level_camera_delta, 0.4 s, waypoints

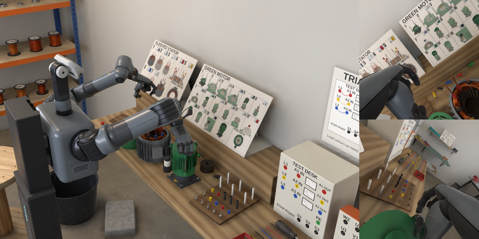R 29 1108 1696, 0 100 -1, 42 -1 -91, 0, tips 15 34 108, 25 55 109, 6 45 64, -13 42 57. L -174 1003 2077, 0 100 0, -79 0 -62, 28, tips 17 -16 108, 27 -78 109, 6 -44 75, -13 -40 66. Base. Camera 1292, 0 48 88, 100 0 0

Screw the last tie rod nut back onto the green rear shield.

R501501499500456502507t500495500i500505500m500500500r500500500 L501500500500500500501t500500500i500500500m500500500r500500500 B500500500
